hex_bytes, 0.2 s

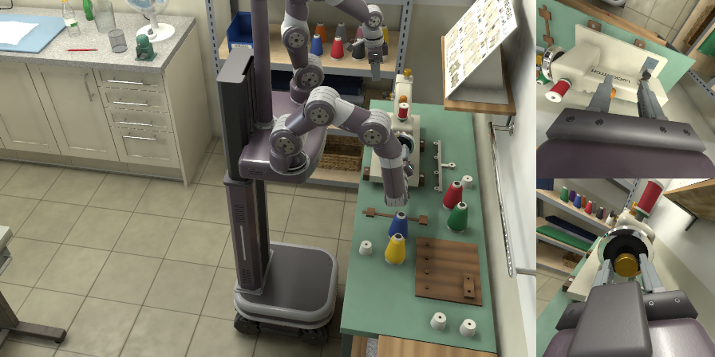R 403 1203 1444, 21 -1 98, 78 -61 -17, 47. L 346 1041 1700, 14 99 1, 5 -2 100, 43. Base. Camera 1418, -3 67 74, 100 4 0

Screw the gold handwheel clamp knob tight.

7F97F57FB7FC8162DC8108008008008008008008A6800800800
